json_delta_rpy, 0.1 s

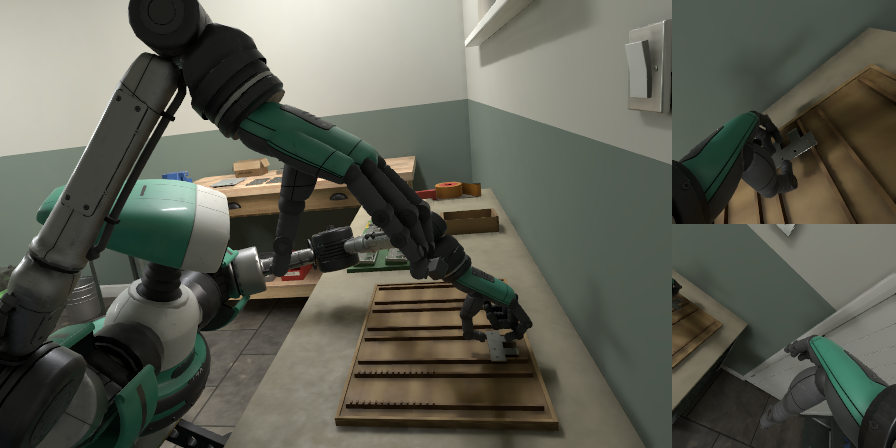R 554 -350 1174, -1 0 -100, 100 0 -1, 96, tips 15 -12 123, 21 106 124, 4 106 125, -13 107 122, -28 104 102. L 713 46 873, 0 -1 -100, -100 2 0, 16, tips 17 -25 106, 17 -69 108, 6 -43 74, -10 -40 66, -21 -39 59. Base. Camera 628 -729 1304, -20 95 -25, 98 17 -13

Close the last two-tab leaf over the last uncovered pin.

{"left": {"position": {"x": 0.0, "y": 0.6, "z": -2.8}, "grip": 0.16}}
